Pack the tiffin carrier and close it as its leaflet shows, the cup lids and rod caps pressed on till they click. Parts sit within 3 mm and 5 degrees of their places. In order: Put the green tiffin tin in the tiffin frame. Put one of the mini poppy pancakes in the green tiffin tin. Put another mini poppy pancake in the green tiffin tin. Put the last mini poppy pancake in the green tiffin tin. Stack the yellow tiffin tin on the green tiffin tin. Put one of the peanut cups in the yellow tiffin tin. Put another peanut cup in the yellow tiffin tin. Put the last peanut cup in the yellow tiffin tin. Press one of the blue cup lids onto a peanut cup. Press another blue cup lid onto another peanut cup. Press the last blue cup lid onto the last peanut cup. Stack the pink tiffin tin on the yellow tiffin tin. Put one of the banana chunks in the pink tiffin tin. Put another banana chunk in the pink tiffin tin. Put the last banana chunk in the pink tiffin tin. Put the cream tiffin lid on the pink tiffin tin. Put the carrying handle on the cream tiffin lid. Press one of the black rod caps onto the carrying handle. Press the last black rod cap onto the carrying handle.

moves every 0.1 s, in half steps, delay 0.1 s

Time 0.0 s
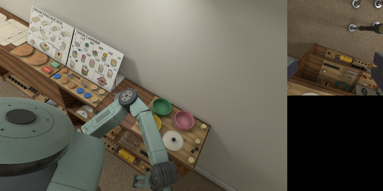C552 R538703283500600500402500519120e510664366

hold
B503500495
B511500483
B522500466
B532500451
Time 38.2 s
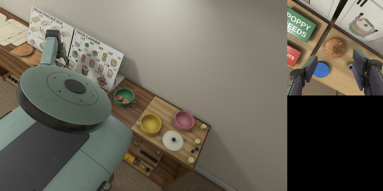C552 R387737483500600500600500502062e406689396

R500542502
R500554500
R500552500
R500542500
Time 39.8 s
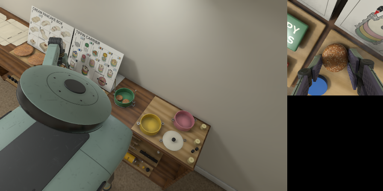C552 R387750484500600500600500502045e404696395

hold
hold
R500474500
R502442498
R513412495
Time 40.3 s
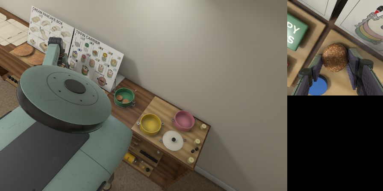C552 R387749484500600500600500502044e404695395

R525404491500504500500
R544408484500506500500
R561416476500508500500
R578432470500508500500
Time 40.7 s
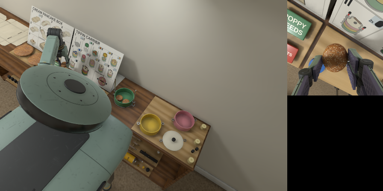C552 R392731482500600500600500500044e405686394

R586444465498510498500
R590454465498510498500
R594456464498510500500
R598460464498510500500
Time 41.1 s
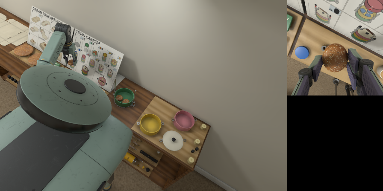C552 R409718475500600500600500493044e403679387

R596466464498512498500
R598472464500512498500
R598476462500512498500
R603480460498510498500e506492505
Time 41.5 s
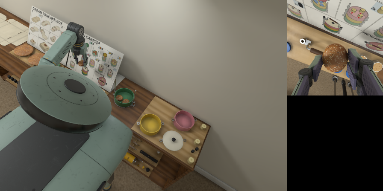C552 R429711468499600501599501485044e403674384

R603484460498512498500
R602488462498512498500
R602490462498512498500
R605490461498512498500
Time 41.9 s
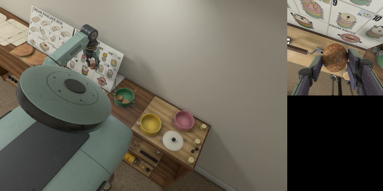C552 R450707460499600501597501477044e404671386

R603488460500512498500
R603488460500512498500e527492531
R603490460498510500500e532496538
R602490462498510500500e538496542
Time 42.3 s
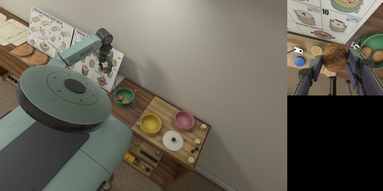C552 R471704451500600501595501469044e409668390

R602490462500512500500e542496545
R603494460500512498500e544496545
R596506462498512498500e544492539
R580536468498510498500e535502534
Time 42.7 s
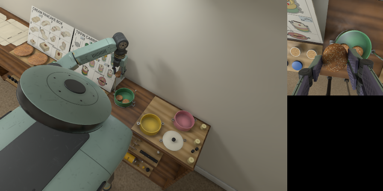C552 R493703443499600500592501462044e418667399

R563568476500506498500
R535592488500504498500
R513602495
R502602500
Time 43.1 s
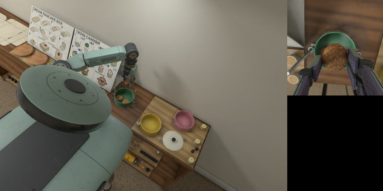C552 R506715438500600500590500457044e423669406

R500592500
R500570500
R498546500
R498522500
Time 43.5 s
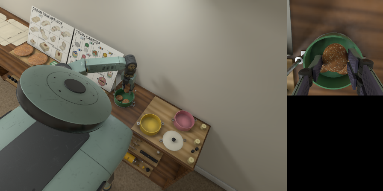C552 R506734438500600500590500456044e421677408

R500508500
hold
hold
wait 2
R498510502500506500500
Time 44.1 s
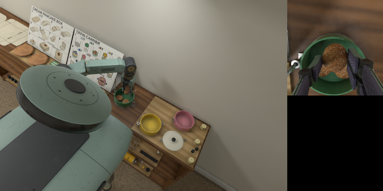C552 R506737438500600500590500456044e421679408

R498522502500510500500
R500542502500508500500
R500554502
R500550500
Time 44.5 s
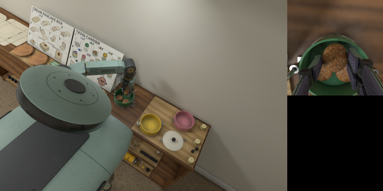C552 R506741438500600500588500452044e420681409

R500536498
R500518500
R500508502500500500509
hold
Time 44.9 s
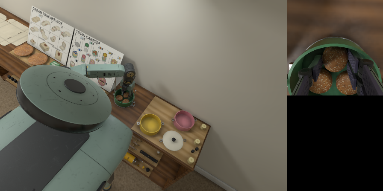C552 R506749438500600500588500452044e420685410

hold
hold
hold
hold
R500478498
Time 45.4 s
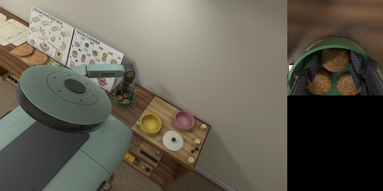C552 R506749439500600500588500452053e420685410

R500452498
R500424498
R508410499500502500477
R538416500500508500500
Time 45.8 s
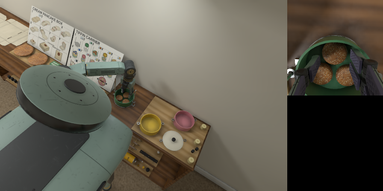C552 R506741438500600500588500452053e420681409

R570436501500512502500
R592464485500516502500
R600480464500522500500e582488543
R591490439500524500500e571496536
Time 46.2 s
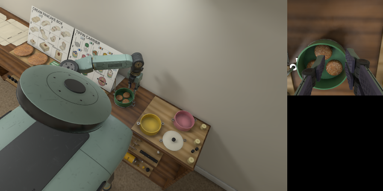C552 R518727437500600500584500445032e432673413

R579492422500522500500e562490525
R568492409500522498500
R560492404500522498500
R552492409498518500500e558514526
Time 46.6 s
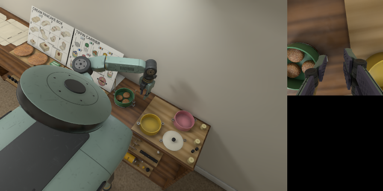C552 R536725422500600500573501432030e446671419

R547492414498516500500e562520527
R535496435498514500500e551508515
R525496456500510500500e532494505
R512498477
